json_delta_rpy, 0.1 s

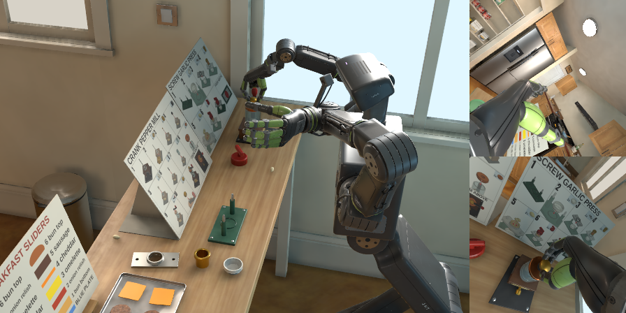R 404 -509 159, -1 0 -100, 98 -18 -1, 20, tips 15 31 123, 24 65 125, 6 66 125, -10 40 59, -21 40 53. L 320 251 536, 98 12 17, 13 -99 -9, 96, tips 15 12 123, 21 -106 124, 4 -106 125, -13 -107 122, -28 -104 102. Base. Camera 156 1522 1291, 13 -82 -56, -99 -16 1

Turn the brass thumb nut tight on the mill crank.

{"right": {"position": {"x": 0.5, "y": 0.1, "z": -0.6}, "rotation": {"roll": 0.0, "pitch": 0.0, "yaw": -11.2}, "grip": 0.05, "little": {"little_x": -0.3, "little_y": 1.0, "little_z": -1.6}}}
